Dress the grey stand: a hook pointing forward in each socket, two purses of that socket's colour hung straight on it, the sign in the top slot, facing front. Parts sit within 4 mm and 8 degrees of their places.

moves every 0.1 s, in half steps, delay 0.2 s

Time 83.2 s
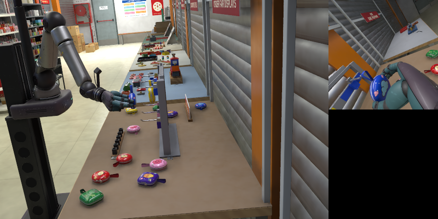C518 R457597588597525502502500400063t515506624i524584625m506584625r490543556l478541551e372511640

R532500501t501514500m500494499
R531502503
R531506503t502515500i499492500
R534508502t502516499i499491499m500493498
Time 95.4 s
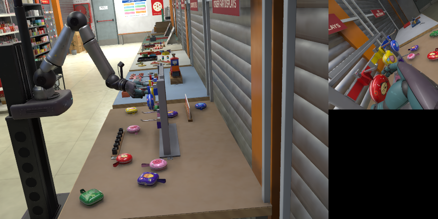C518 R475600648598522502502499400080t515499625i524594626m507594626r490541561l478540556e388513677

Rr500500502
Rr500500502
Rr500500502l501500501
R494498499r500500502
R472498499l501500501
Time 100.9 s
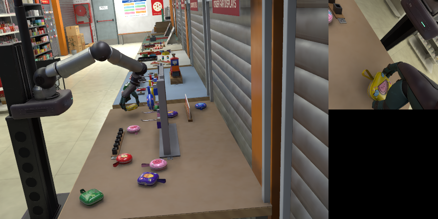C518 R437643722513599511410517460065t515507624i524587625m507587625r490541558l478540552e415551664

R510454367457474438500t501523498i499489500m499489499r499501499
R510454367457474440500t502525497i499488499m499488498r499501499
R510452367458472442500t502526497
R512452368459472445500i499487499
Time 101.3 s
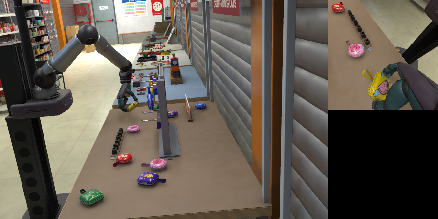C518 R441636698550586492429536440065t515507625i524587626m506587625r490542556l478541551e403529661

R513450366461472450500t502525497e444450498
R513448366460472452500t502524498i499488500e454462491
R513446366460470456500e462472483
R515444367460470461500t501523498i500489500m500490499e468480479
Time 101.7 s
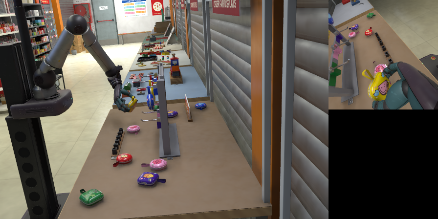C518 R444626674577562485454538420065t515507624i523587625m506587625r490543556l478541551e391516662

R515442367461468465500e470484469
R516440367461468470500t501524497i499488499m500489498e471488461
R518436368461468474500e465490454
R519434371463468480500
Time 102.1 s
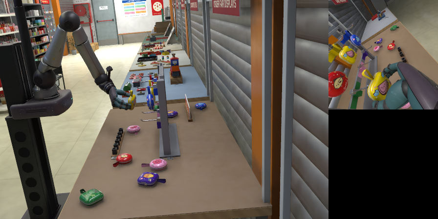C518 R447616651592539489478524405065t515507625i524587625m506587625r490543556l478541551e384512658

R521436376469474486500
R523438388475480491500
R527448407485488495500t501522498i500489500m500490499
R528458431490494498500t501521498i500490500
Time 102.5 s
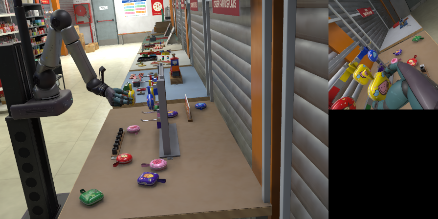C518 R451604629596527500498506400065t515507624i523587625m506587625r490543556l478541551e376509651

R520474459
Rm500490499
R500494496500500500500
R498498499
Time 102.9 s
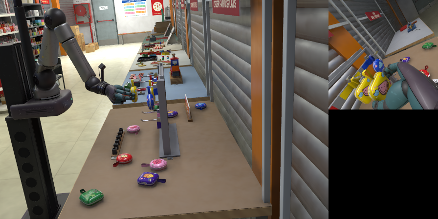C518 R456597618597526502502500400065t515507624i523587625m506587625r490543556l478541551e371507648

hold
hold
R506500501501500503500
R514500502500500504500
R523498501
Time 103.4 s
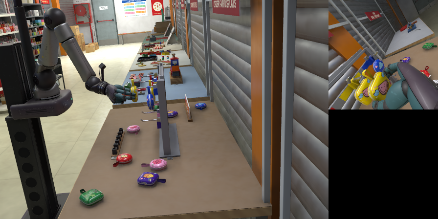C518 R456597618596526502502500400065t515507624i524587625m507587625r490543556l478541551e370507648

R528498501
R528500501
R530500502
R528504501501500498500
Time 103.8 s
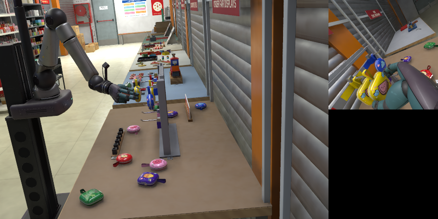C518 R460598618596528502503500400065t515507624i524587625m507587625r490543556l478541551e371507648

R526506500500502496500
R522512501501502494500
R522512501501500494500
R513510501
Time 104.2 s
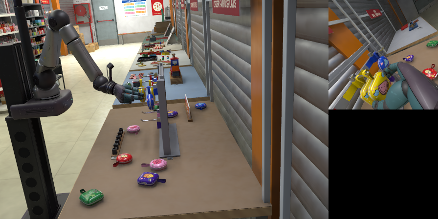C518 R466598618596527502502500400065t515507624i524587625m507587625r490543556l478541551e375509648

R506506501
hold
R497502501t500516499i499492500m500492499
Rt500505500i500497500m500497500
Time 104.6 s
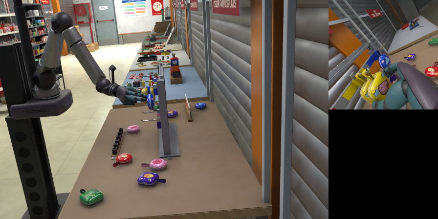C518 R468600618597525502502500400065t515507624i524587625m507587625r490543556l478541551e378512646

Rt500499500i500501500m500501500
R498500499t500497500i500503500m500503500
Rt500496500i500505500m500505500
Rt500493500i500507500m500507500r500499504l500500503
Rt500495500i500504500m500504500r500499503l500499503
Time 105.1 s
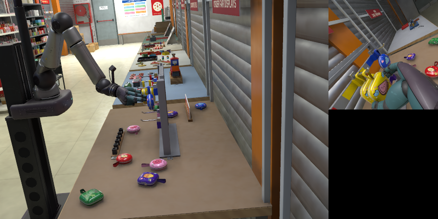C518 R468601618597525502502500400069t515505624i524589625m507589625r490543556l478541551e379512646

Rr500498507l501498506
Rr500499504l501499503
Rl500500503
Rr500500502l500500502
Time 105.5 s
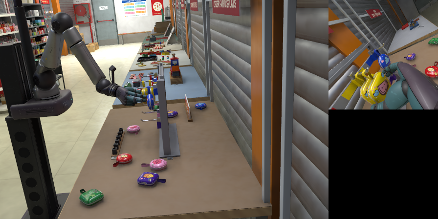C518 R468601618597525502502500400081t515499624i524594625m507594625r490541560l478540555e379512646

Rt500501500
Rr500500502
Rr500500502l501500501
hold
hold
R499498502l500499501
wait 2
R497498501
hold
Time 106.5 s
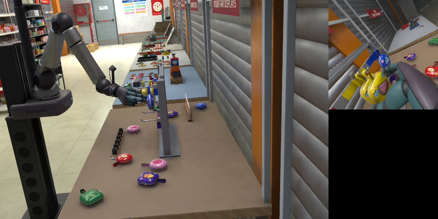C518 R468601618597525502502500400080t515500624i524594625m507594625r490540566l478539560e379512646

hold
R471498501
R444496504t500497500i500502500m500502500
R421496526501492503500
R417498560503482508500
R430502596505462519500
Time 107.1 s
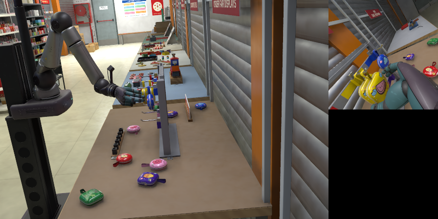C518 R464601618597525502502500400081t515499624i524595625m507595625r490540566l478539560e377511646

R447508621504446530500
R468516634502434540500
R482522641500432544500
R498526643495430546500
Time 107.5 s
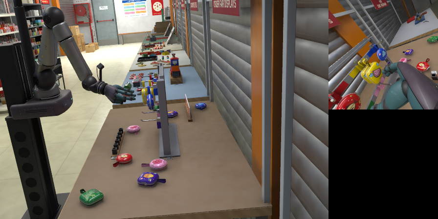C518 R452601633592534521521504402085t515497624i524596625m507596625r490540566l478539560e367504651

R509530644490432548500
R520532644483434549500
R527534643477436549500
R534536646469438545500
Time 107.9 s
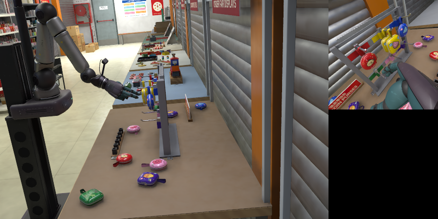C518 R450607660564556553556513418085t515497624i524596625m507596625r490540566l478539560e358499656

R540538644464442543500
R539536635461450535500
R537534621459458530500e570522585
R535534614456462525500e569530587
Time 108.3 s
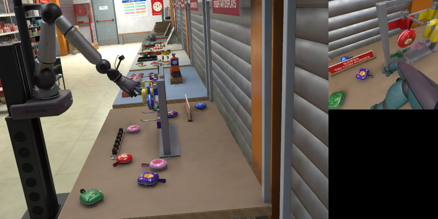C518 R454614686523578558578521441085t515497624i524596625m507596625r490540566l478539560e365501661

R542540619447464521500e573542604
R549546633436466516500e578558632
R553552643429468508500
R556556642428472501500
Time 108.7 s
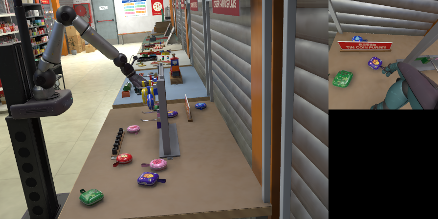C518 R460622706495593537587522457085t515497624i524596625m507596625r490540566l478539560e378506677

R553560632433478495500
R547560617442484492500
R539556591460490491500
R527548562478494495500
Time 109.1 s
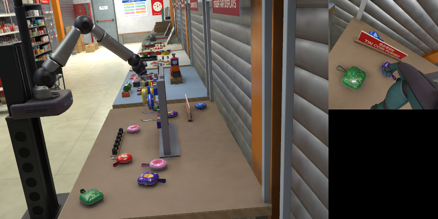C518 R470632729488599494594509466085t515497624i524596625m507596625r490540566l478539560e390521704

R515530531
hold
hold
hold
